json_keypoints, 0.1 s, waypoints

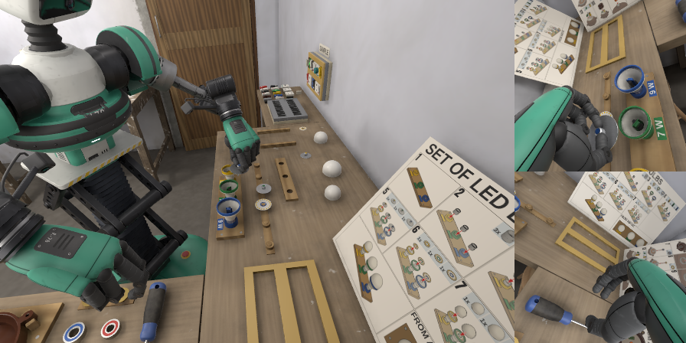R 506 -276 955, 1 0 -100, 89 45 1, 32, tips 15 23 124, 24 71 125, 6 70 125, -10 40 66, -22 39 59. L 480 114 905, 0 0 -100, -83 55 0, 1, tips 18 -34 106, 19 -57 108, 7 -44 67, -10 -41 60, -21 -41 54. Base. Camera 797 -351 1297, -40 71 -58, 89 46 -6
{"right": {"points": [504.8, -276.3, 1075.3, 482.8, -287.6, 955.1, 529.3, -264.4, 955.6], "thumb": [14.9, 23.4, 124.2], "index": [23.5, 70.5, 125.5], "middle": [6.4, 70.3, 125.5], "ring": [-9.9, 40.2, 65.7], "little": [-21.6, 39.2, 59.5]}, "left": {"points": [480.1, 114.4, 1024.9, 471.0, 119.7, 904.9, 488.6, 108.0, 904.9], "thumb": [17.8, -34.1, 106.0], "index": [19.1, -56.6, 108.1], "middle": [6.5, -43.8, 66.6], "ring": [-9.6, -41.0, 59.6], "little": [-21.3, -40.6, 54.3]}, "base": [0.0, 0.0, 0.000]}

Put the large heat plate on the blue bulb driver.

{"right": {"points": [506.8, -275.2, 1075.9, 482.9, -286.8, 956.0, 529.7, -263.7, 955.8], "thumb": [15.0, 23.2, 124.2], "index": [23.5, 70.6, 125.0], "middle": [6.4, 70.2, 125.5], "little": [-21.2, 38.3, 58.7]}, "left": {"points": [504.3, 13.4, 1013.4, 495.8, 18.4, 893.4, 512.6, 7.5, 893.4], "thumb": [17.7, -38.0, 104.2], "index": [19.5, -50.5, 105.1], "middle": [6.6, -44.3, 63.5], "ring": [-10.6, -42.0, 57.6], "little": [-21.3, -41.6, 52.3]}, "base": [-0.1, 0.3, 0.001]}
